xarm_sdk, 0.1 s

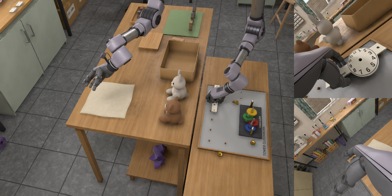R 774 -276 354, 87 -8 -49, -31 -86 -40, 96, tips 15 -12 123, 26 105 124, 5 106 125, -16 106 122, -40 102 103. L 281 194 30, 0 0 -100, -34 94 0, 43, tips 15 -18 125, 23 -76 126, 5 -76 125, -11 -40 66, -27 -38 59. Base. Camera 1383 535 1305, -53 -41 -74, -55 83 -6
right.set_servo_cartesian([774.3, -275.5, 354.0, -140.6, -50.6, -52.3])
right.set_gripper_position(850)
right.move_thumb(15.0, -12.1, 123.1)
right.move_index(25.9, 105.4, 124.4)
right.move_middle(5.0, 106.3, 125.3)
right.move_ring(-16.1, 106.2, 121.7)
right.move_little(-39.7, 102.0, 103.2)
left.set_servo_cartesian([281.3, 193.8, 30.3, -179.9, 0.1, -160.3])
left.set_gripper_position(384)
left.move_thumb(14.9, -17.9, 124.7)
left.move_index(23.1, -76.3, 125.7)
left.move_middle(5.0, -76.2, 125.3)
left.move_ring(-11.3, -40.0, 65.7)
left.move_little(-27.1, -37.7, 59.3)
base.move(0.0, 0.0, 0.0)

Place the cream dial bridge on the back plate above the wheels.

right.move_thumb(15.0, -12.0, 123.1)
left.set_servo_cartesian([281.0, 193.8, 30.6, -179.9, 0.1, -160.3])
left.set_gripper_position(289)
left.move_thumb(14.9, -25.4, 124.7)
left.move_index(22.6, -70.3, 125.7)
left.move_middle(5.0, -70.7, 125.3)
left.move_ring(-11.4, -40.1, 65.4)
left.move_little(-27.2, -37.6, 59.0)
base.move(0.2, -0.1, 0.0)
